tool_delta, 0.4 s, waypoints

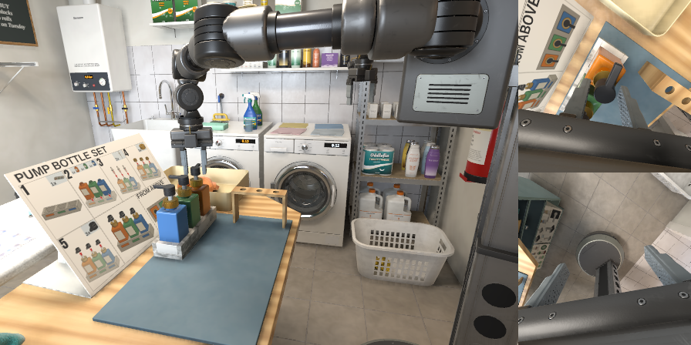R 393 122 1225, 1 100 0, 86 -1 51, 110. L -189 274 847, 0 100 0, 100 0 9, 41. Base. Camera 453, 0 32 95, 100 1 0

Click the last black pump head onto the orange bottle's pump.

R501501500 L501500499501500500478 B500500500
